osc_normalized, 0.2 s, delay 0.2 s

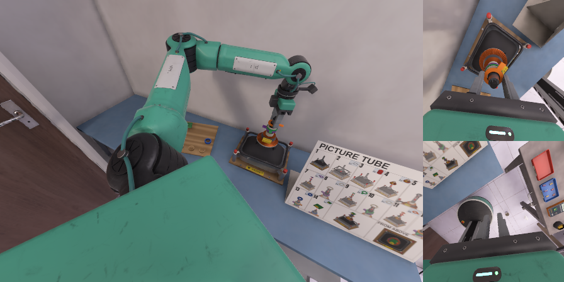R 454 -292 339, 1 0 -100, 17 -99 0, 18. L 569 334 259, -1 0 -100, -61 -80 1, 41. Base. Head 59 47. Camera 96 68 644, 35 59 -73, 86 -52 0

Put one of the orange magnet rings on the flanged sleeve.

[0.000, 0.000, 0.000, 0.000, 0.000, 0.000, 0.67, 0.001, 0.000, -0.021, 0.000, 0.000, 0.000, 0.43, 0.000, 0.000, 0.000, 0.000, 0.000]
